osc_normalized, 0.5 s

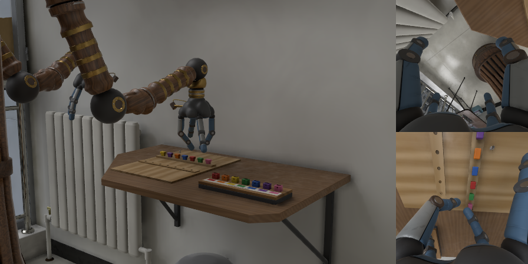R 581 -432 86, -1 -1 -100, 63 -78 0, 17, tips 0 -18 179, 146 0 157, 0 18 179, -142 0 161. L 592 85 175, 0 0 -100, 0 -100 0, 195, tips 0 110 179, 110 0 179, 0 -110 179, -110 0 179. Camera -939 -1261 432, 87 47 -17, 48 -88 0

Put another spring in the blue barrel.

[0.415, 0.581, -0.017, 0.005, -0.005, -0.408, 0.83, 0.000, 0.000, 0.000, 0.000, 0.000, 0.000, 0.000, 0.000, 0.000, 0.013, 0.000, 0.012, 0.000, 0.000, 0.000, 0.000, 0.000, 0.000, -1.00, 0.000, 0.000, 0.000, 0.000, 0.000, 0.000, 0.000, 0.000, 0.000, 0.000, 0.000, 0.000]
